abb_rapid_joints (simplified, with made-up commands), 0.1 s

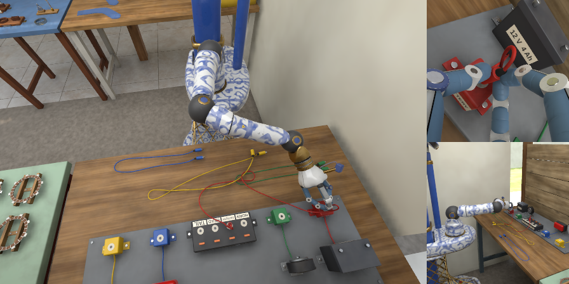R joints 14 86 79 91 -149 48 158, 707 351 82, 79 41 -46, 53 -83 18, 6, tips 0 -16 145, 6 7 142, -4 6 144. Torso joints 480. Base. Camera 836 -33 764, -52 2 -85, 7 100 -2
MoveAbsJ [14.3,85.6,78.7,90.5,-148.5,47.8,158.4], v10, fine, tool0;
g_MoveTo 6.2;
Set_thumb [0.0,-16.2,144.8];
Set_index [6.3,7.3,141.8];
Set_middle [-4.2,6.2,144.0];
Set_torso [480.1];
Set_base [0.0,0.0,0.0];

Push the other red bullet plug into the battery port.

MoveAbsJ [14.1,86.2,78.2,90.1,-149.0,47.6,158.5], v30, fine, tool0;
g_MoveTo 29.1;
Set_thumb [0.0,13.5,125.0];
Set_index [-21.5,-11.8,114.9];
Set_middle [25.8,-14.9,111.0];
Set_base [0.0,0.1,0.0];
